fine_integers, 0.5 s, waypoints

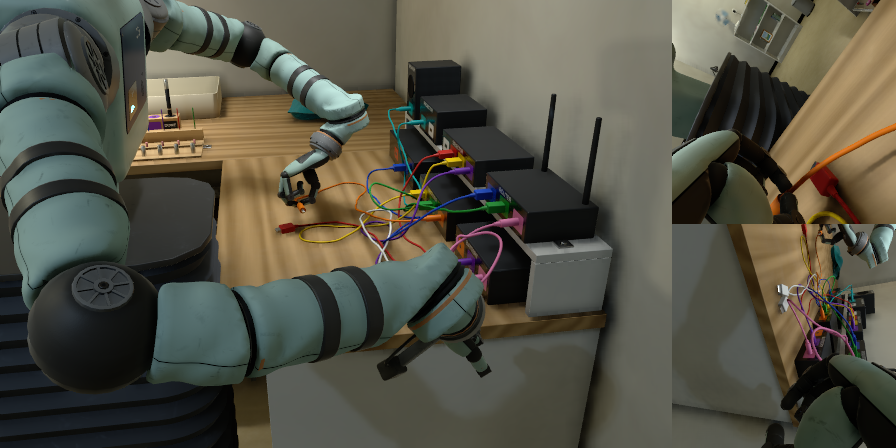R 492 -329 73, 53 -4 -85, 8 100 0, 8, tips 14 25 91, 15 54 92, 5 37 63. L 324 204 48, -4 -28 -96, 97 22 -11, 0, tips 14 -31 90, 16 -44 92, 5 -38 52. Base. Camera 252 -894 531, 12 90 -43, 99 -14 -2
49192,-32876,7297,1011,25772,-323,793,1434,2492,9088,1479,5417,9153,547,3674,6252,32371,20432,4830,18327,23422,-3804,0,1407,-3093,9011,1618,-4372,9174,547,-3808,5224,0,0,0

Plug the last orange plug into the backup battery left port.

49146,-32864,7280,1011,25774,-309,813,1426,2411,9088,1482,5394,9143,545,3589,6212,39771,8570,4717,11438,26961,-2949,0,1707,-4493,8211,1918,-3072,8274,548,-3811,5214,1,7,-1
